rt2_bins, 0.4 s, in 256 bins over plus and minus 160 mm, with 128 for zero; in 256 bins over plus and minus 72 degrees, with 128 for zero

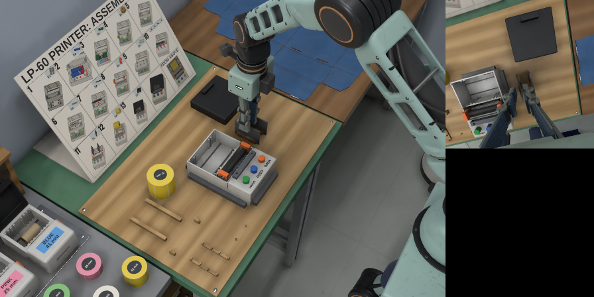R 531 -141 70, 0 0 -100, -2 -100 0, 18. Base. Camera 120 628 1093, 32 -52 -79, -85 -53 0

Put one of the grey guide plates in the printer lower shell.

0 128 128 117 128 128 128 222 128 128 128
